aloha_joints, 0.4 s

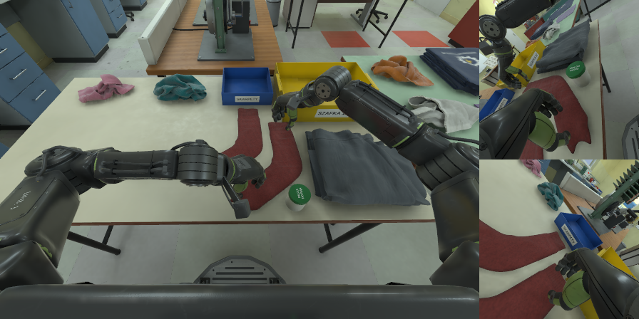R joints 66 39 -64 88 66 -63 10, 583 -149 60, -1 1 -100, 83 56 0, 40, tips 15 20 124, 21 74 126, 4 74 125, -13 75 122, -27 77 110. L joints 63 30 -79 132 44 -75 45, 330 -25 51, 1 -2 -100, -60 80 -2, 40, tips 15 -19 124, 21 -75 125, 4 -74 125, -12 -75 122, -27 -77 109. Torso joints 334. Base. Head 0 54. Camera 96 -1 513, 59 0 -81, 0 -100 0
[1.100, 0.516, -1.384, 2.303, 0.761, -1.315, 0.791, 0.42, 0.015, -0.019, 0.124, 0.021, -0.075, 0.125, 0.004, -0.074, 0.125, -0.012, -0.075, 0.122, -0.027, -0.077, 0.109, 1.157, 0.682, -1.119, 1.532, 1.146, -1.094, 0.171, 0.41, 0.015, 0.020, 0.124, 0.021, 0.074, 0.126, 0.004, 0.074, 0.125, -0.013, 0.075, 0.122, -0.027, 0.077, 0.110, 0.334, 0.000, 0.000, 0.000, 0.001, 0.943]

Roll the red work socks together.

[1.040, 0.517, -1.434, 2.266, 0.683, -1.256, 0.764, 0.42, 0.015, -0.019, 0.124, 0.021, -0.074, 0.125, 0.004, -0.074, 0.126, -0.012, -0.075, 0.122, -0.027, -0.077, 0.109, 1.108, 0.663, -1.160, 1.477, 1.120, -0.997, 0.141, 0.42, 0.015, 0.020, 0.124, 0.021, 0.074, 0.126, 0.004, 0.074, 0.125, -0.013, 0.075, 0.122, -0.027, 0.076, 0.110, 0.335, 0.000, 0.000, 0.000, 0.001, 0.943]
